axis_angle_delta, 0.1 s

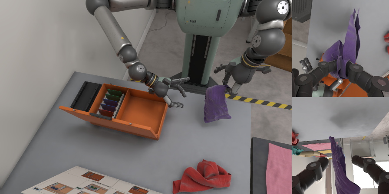R 556 -24 148, 3 82 -57, -100 3 0, 36, tips 0 -28 145, 23 103 129, 0 26 146, -23 103 129. L 550 131 277, 1 -24 -97, 96 26 -6, 0, tips 0 10 143, 23 -87 141, 0 -6 144, -23 -77 145. Base. Camera 1040 26 896, -51 -23 -83, -29 95 -9

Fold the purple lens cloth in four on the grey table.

right position: -0.2 0.2 0.1; rotation: 0.14 -0.16 -0.98 1.0; gripper: 3.7; thumb: 0.0 0.0 0.0; index: 0.0 0.0 0.0; middle: 0.0 0.0 0.0; ring: 0.0 0.0 0.0
left position: 0.0 0.0 -0.2; rotation: 0.13 0.21 0.97 8.0; thumb: 0.0 -1.8 -0.9; index: 0.0 -0.2 -0.2; middle: 0.0 2.4 -1.4; ring: 0.0 0.0 0.0
base: 0.0 0.0 0.0
